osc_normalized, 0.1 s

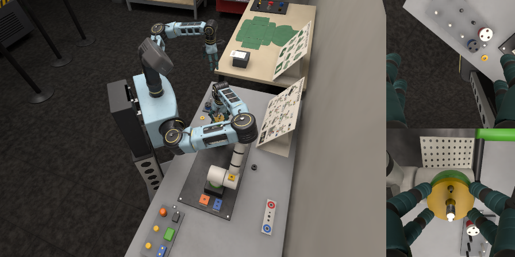R 356 -25 945, 0 0 -100, -78 62 0, 41, tips 18 -29 131, 19 29 131, -19 29 131, -19 -29 131. L 438 326 1061, 0 0 -100, 0 -100 0, 112, tips 19 66 131, 19 -66 131, -19 -66 131, -19 66 131. Base. Camera 18 -739 1896, 15 59 -80, 95 -32 -6

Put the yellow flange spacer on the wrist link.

[0.000, 0.000, 0.000, 0.000, 0.000, 0.000, 0.22, 0.000, -0.019, 0.000, 0.000, 0.007, 0.000, 0.000, 0.007, 0.000, 0.000, -0.020, 0.000, 0.000, 0.000, 0.000, 0.000, 0.000, 0.000, -1.00, 0.000, 0.000, 0.000, 0.000, 0.000, 0.000, 0.000, 0.000, 0.000, 0.000, 0.000, 0.000, 0.000, 0.000, 0.000]
